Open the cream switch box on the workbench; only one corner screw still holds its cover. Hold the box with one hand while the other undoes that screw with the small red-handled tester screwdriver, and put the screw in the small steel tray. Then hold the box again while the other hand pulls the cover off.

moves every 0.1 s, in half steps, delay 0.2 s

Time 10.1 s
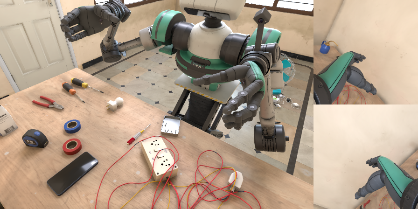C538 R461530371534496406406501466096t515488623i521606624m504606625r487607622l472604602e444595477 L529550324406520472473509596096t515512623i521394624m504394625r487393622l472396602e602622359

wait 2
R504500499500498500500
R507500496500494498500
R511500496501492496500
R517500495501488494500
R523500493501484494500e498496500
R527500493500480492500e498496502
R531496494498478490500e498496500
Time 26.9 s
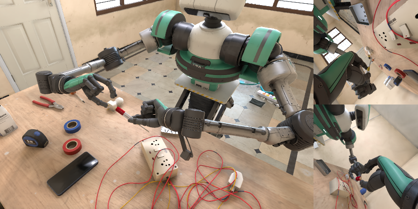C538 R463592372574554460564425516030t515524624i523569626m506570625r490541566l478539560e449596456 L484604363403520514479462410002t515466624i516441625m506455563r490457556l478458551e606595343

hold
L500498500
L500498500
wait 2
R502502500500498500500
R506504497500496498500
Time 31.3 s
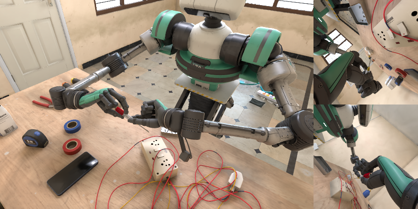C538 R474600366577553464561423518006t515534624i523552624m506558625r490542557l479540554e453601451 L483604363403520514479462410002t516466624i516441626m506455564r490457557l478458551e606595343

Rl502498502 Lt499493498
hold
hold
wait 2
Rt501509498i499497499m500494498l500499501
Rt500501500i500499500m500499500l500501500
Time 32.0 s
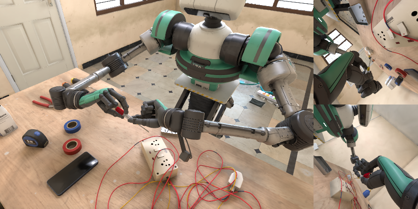C538 R474600366577553463561423518005t515535624i523552624m506558625r490542557l480538557e453601451 L483604363403520514479462410003t515466624i516441626m506455564r490457557l478458551e606595343

Rt500499500i500501500m500501500l500501500
Rt500499500i500502500m500502500l501500500
Rt500499500i500502500m500502500
Rt500498500i500503500m500503500
Rt500493500i501512500m500507499r500500502l500501501
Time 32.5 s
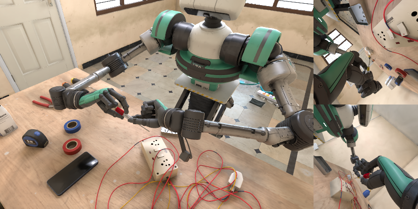C538 R474600366577553463561423518010t515532624i524553625m506560626r490542557l479538557e453601451 L484604363403520514479462410002t515466624i516441626m506455564r490457557l478458551e606595343

Rt500495500i500511500m500506499r501497504
Rm500503500r500498506l500501502
Rr500500504
Ri500501501r500500502
Rr500500502
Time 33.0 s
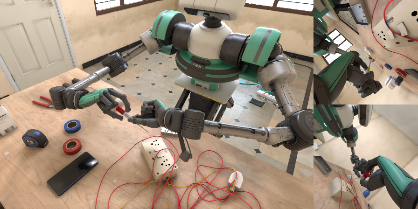C538 R474600366577553464561423518025t515527624i524566625m507567625r490540562l479538559e453601451 L483603363403520514479462410002t514466624i516441626m506455564r490457557l478458551e606595343

R500498498r500500502
R499496496r500500502
R499498496r500500502
R500498498
hold
hold
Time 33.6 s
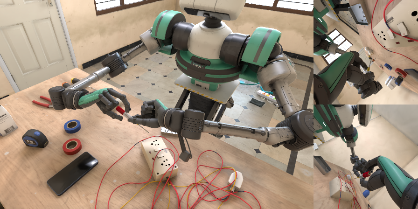C538 R474600365577553464561423518025t515526624i524566626m507567625r490540565l479539559e453600450 L483604363403520514479462410002t514466624i516441626m506455564r490457557l478458551e606595343

hold
Lt502493498
Rt500503500i500496500m500497500
Rt500505500i500494500m500495500
Ri500494500m500495500
Rt500504500i500494500m500494500
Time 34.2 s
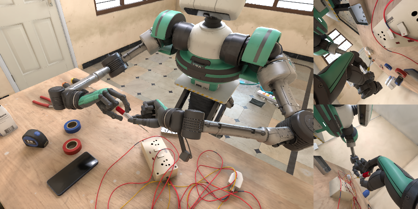C538 R474599365577553464561423518024t515527624i524565626m507566625r490540566l479539559e453600450 L483604363403520514479462410002t515466624i516441626m506455564r490457557l478458551e606595343

Rt500504500i500494500m500494500
Rt500504500i500493500m500494500
Rt500502500i500493499m500494499
Rt500506498i499496498m500497498
Rt502517494i498493496m499494496r500500498l500501498
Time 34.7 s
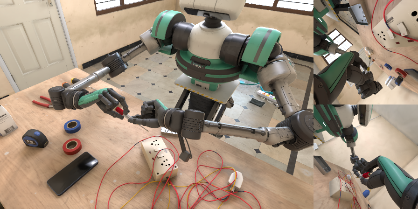C538 R474599365577553464561423518009t515533625i524556626m507557626r490540566l479539559e453600450 L483604363403520514479462410002t515466624i516441626m506455564r490457557l478458551e606595343

Rt503527489i497489495m499490494r500500497l500500497
Rt503528488i496487494m499487493r500500497l501500497
Rt503526489i496486494r500500497l501500497
Rr500500497 Lt500492498i501509497
Rr500500497l500500498 Lt501490498i502510497r499500499
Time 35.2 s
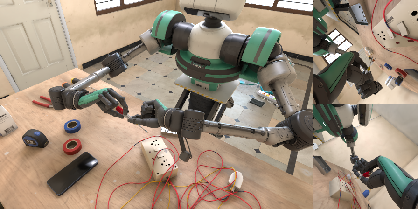C538 R474599365577553463561423518005t515536623i524555625m507557625r490540563l479539556e453600450 L483604363403520514479462410002t515466624i516441626m506455564r490457557l478458551e605595343

Rm498486493r500500497l500500498 Lt501489497i502512496m500500499
Lt500493498i501508498
hold
Ri496485494r499501498l500501499 Lm500500501
hold
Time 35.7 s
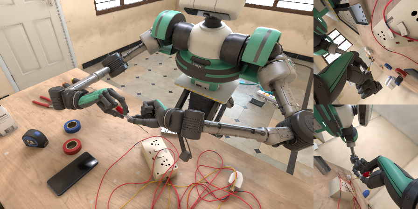C538 R474599365577553464561423518004t515536623i524555625m505556625r491540559l479539553e453601450 L483604363403520514479462410002t515465624i516441626m507455563r489457556l478458551e606595343

Rl501499504
Rl501499504
Rl502499503
Rl502499502
Rl502499502
Rl502499502
Rl502499502
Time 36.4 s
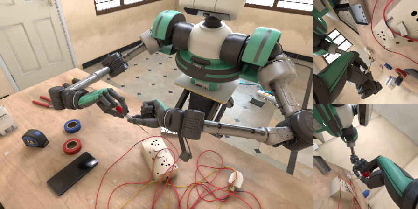C538 R474599365577553464561423518004t515536623i524555626m504555625r490541557l480538557e453600450 L483604363403520514479462410002t515466624i516441626m507455564r489457556l478458551e606595343

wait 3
Lt500496499i501504499
Lt500499500i500501500
Lt500501500i500499500
Lt500502500i500498500
Lt500502500i500498500
Lt500502500i499497500
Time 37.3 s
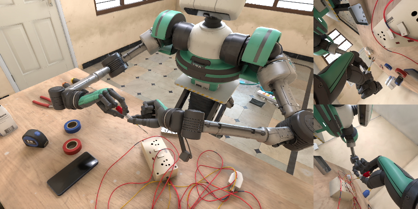C538 R474599365577553464561423518003t515536623i524555626m504555625r490541557l481537558e453600450 L483604363403520514479462410005t515468625i516440626m507455564r489457556l478458551e606595343

Lt500508500i499492500m500500502r500502503l500502502
Lt500513500i499487499m500501507r501503504l501502503
Lm500500505r500502507l501502506
Lt500506500m500499504
Lm500501505r500500504l500500503
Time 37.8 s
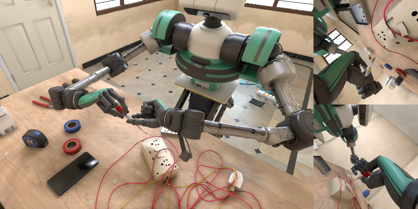C538 R474599365577553464561423518003t515536623i524555626m504555625r490541557l481537558e453600450 L483603363403520514479462410021t515478625i515429626m507456568r490460560l479460554e606595343

Ll500500502
Lr500500502
hold
Ll500500501
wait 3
L504498499l501500500
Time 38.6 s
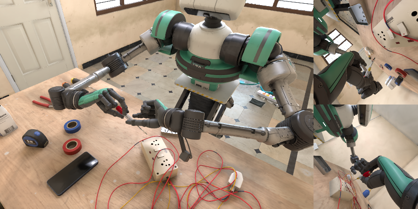C538 R474599365577553464561423518003t515536623i524555626m504555625r490541557l481537558e453600450 L483604363403520514479462410026t515482625i515425625m507457574r490460566l478461560e606595343

L510498498
L520496498
L532492496
L547486493
L561480488e556480503
L572474484
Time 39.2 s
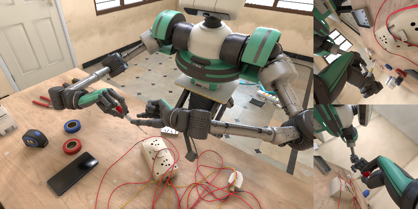C538 R474599365577553464561423518003t515536623i524555626m504555625r490541557l481537558e453600450 L488602362403520514479462410026t515482625i515425625m507457574r490460566l479461559e609595343

L580468480
L578468481
L568468483
L552474486
L537484491
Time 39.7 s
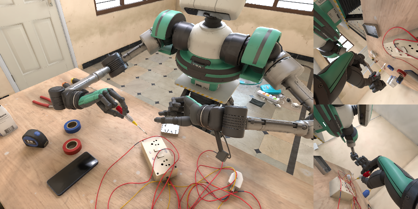C538 R474599365577553463561423518003t515536623i524555626m504555625r490541557l481537558e453600450 L508595357403520514480462410026t515482625i515425625m507457574r490460566l479461559e626589345

L522492496e514502507
hold
L502498500
hold
hold
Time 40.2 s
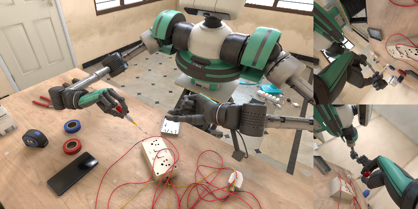C538 R474599365577553464561423518003t515536623i524555626m504555625r490541557l481537558e453600450 L515592355403520514479462410026t515482625i515425625m507457574r490460566l479461559e633588348

Lt500501500i501498501m500500501
Lt500507501i501491502m499499512r500501505l500500501
Lt500518501i503481501m498488532r499499525l501502514
Lt500525499i505478499m498458546r498473550l499491538
Lt500522497i505480497m498446536r498441547l493459546
Lm500457515r499442526l491439527
Lm500475502r500467506l495451504
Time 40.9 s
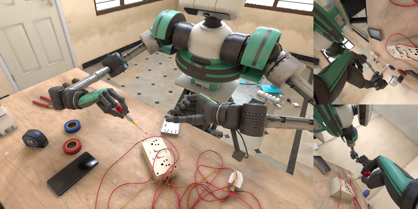C538 R474599365577553464561423518003t515536623i524555626m504555625r490541557l481537558e453600450 L515592355403520514479462410060t515499626i518406627m504443610r489457597l480463579e633588348

Lm500488500r500486498l499475493
Lm500494500r500492498l501490495
R502498500 Lt500499501i500501501m500500499r500496499l500496498
R506496501503500504500 L500500498507496495500m500501499r500498500l500497498
R510492500504500507500e493488504 L497500496514488489500t500499500
